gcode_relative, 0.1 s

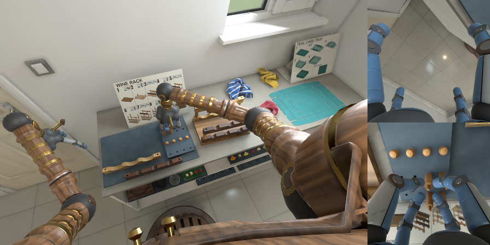R 640 -103 109, 0 0 -100, 74 68 0, 31, tips 0 -25 179, 25 0 179, 0 25 179, -25 0 179. L 638 480 124, 0 0 -100, 0 -100 0, 195, tips 0 110 179, 110 0 179, 0 -110 179, -110 0 179. Base. Head -18 56. Camera 105 -21 942, 53 -17 -83, -30 -95 0

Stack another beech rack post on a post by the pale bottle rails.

T1 G91 G1 X-0.1 Y-0.5 Z-11.3 A0.0 B0.0 C0.0 S30.6
